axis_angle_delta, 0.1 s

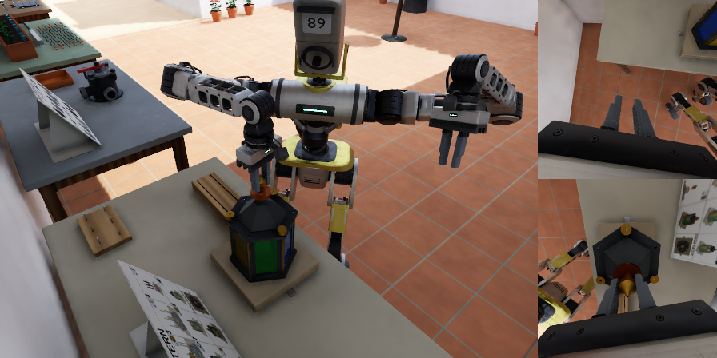R 429 -98 318, 0 0 -100, 88 -47 0, 27. L 347 340 388, 39 0 -92, -65 -71 -27, 20. Base. Camera 1100 78 873, -77 -18 -62, -21 98 -1

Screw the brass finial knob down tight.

right position: 0.0 0.0 0.0; rotation: 0.00 0.00 -1.00 29.8; gripper: 0.0
left position: 0.0 0.0 0.0
base: 0.0 0.0 0.0
